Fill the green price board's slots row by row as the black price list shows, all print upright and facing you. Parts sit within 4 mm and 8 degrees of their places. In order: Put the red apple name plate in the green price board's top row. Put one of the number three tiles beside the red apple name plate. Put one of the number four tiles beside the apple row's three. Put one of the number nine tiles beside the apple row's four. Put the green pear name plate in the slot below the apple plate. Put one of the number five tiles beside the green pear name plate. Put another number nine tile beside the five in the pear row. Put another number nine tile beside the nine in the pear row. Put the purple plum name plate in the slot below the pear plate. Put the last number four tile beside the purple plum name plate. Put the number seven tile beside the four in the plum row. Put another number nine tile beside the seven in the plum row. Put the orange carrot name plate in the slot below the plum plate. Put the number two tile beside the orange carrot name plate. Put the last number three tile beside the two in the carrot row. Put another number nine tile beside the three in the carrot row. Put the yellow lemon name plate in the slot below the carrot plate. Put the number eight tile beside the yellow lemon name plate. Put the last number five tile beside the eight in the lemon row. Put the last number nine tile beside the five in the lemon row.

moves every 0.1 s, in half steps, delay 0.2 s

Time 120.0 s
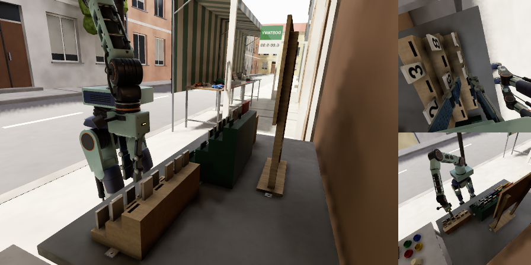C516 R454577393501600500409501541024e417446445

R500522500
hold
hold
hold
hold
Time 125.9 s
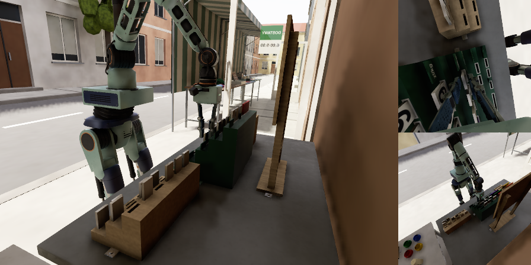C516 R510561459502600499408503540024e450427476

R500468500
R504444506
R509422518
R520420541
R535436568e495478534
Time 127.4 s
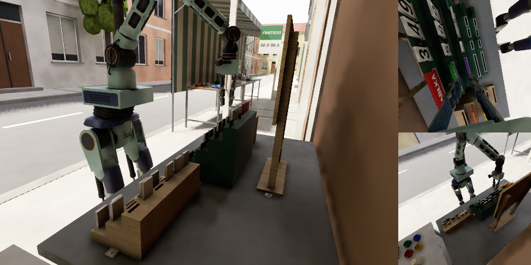C516 R535536508502600499408502540024e457420498

R550512598500500500500
R550526598
R550536592
R550540592
R548542592
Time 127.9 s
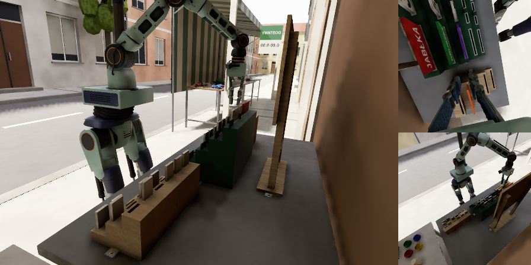C516 R548540535501600499408501540024e472429509

R548544592
R541544580
R530546557
R520546537
R509542516
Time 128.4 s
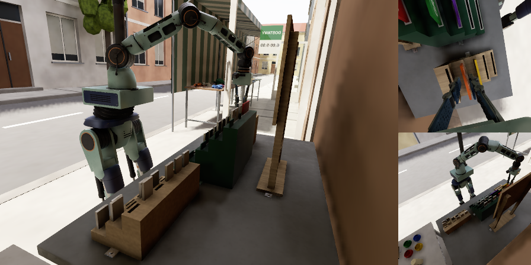C516 R560552559501600499408501540024e486446524

R504530504
R500520498
R500510498
hold
hold
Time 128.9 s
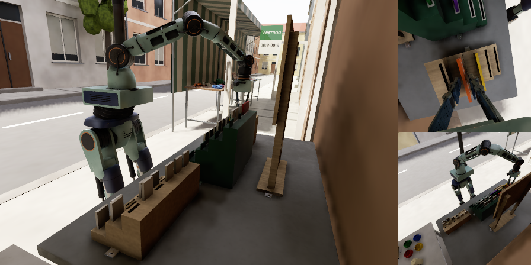C516 R562561562502600499408502540024e490453528

hold
hold
hold
R500500500500500500476
hold
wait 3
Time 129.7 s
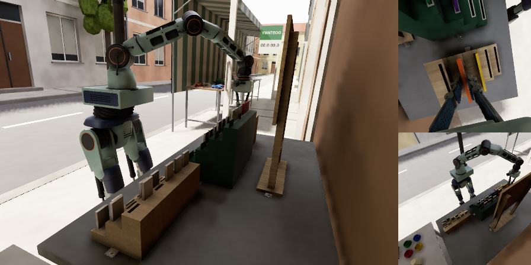C516 R562561562502600499408502540007e490453527

hold
R500488500
R500468500
R496444496
R489428488
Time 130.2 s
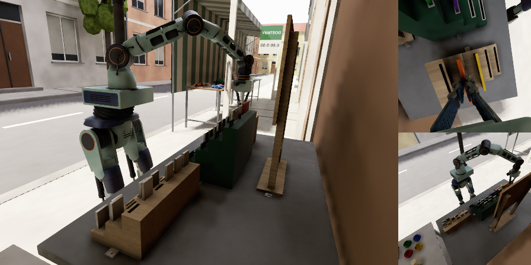C516 R562558562502600499408502540006e489452527

R471432469
R450446444e456434450
R435458427
R427462419
R427472421
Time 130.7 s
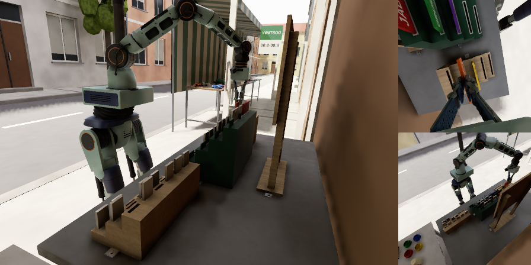C516 R554543553503600499408503540006e481439521

R425484419
R429508423
R437540429
R443564436
R446576440500502502500
